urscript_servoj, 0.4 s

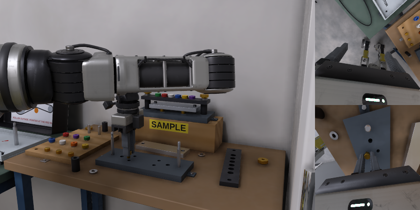R joints 99 90 -109 131 -97 82 -14, 297 -345 33, 0 0 -100, 83 -56 0, 17. L joints 122 46 -95 112 -63 98 -113, 368 167 244, 0 0 -100, 0 -100 0, 110. Torso joints 399. Base. Camera -522 -287 347, 96 -17 -21, -18 -98 0
servoj([1.7222, 1.5648, -1.9055, 2.2817, -1.6864, 1.4314, -0.2472]) # right
rq_move(217) # right
servoj([2.1211, 0.7981, -1.6540, 1.9481, -1.0982, 1.7172, -1.9709]) # left
rq_move(0) # left
set_torso([0.399])
set_base([0.000, 0.000, 0.0000])

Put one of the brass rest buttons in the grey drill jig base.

servoj([1.7175, 1.5741, -1.9076, 2.2882, -1.6935, 1.4274, -0.2453]) # right
rq_move(255) # right
set_base([0.000, 0.000, -0.0001])
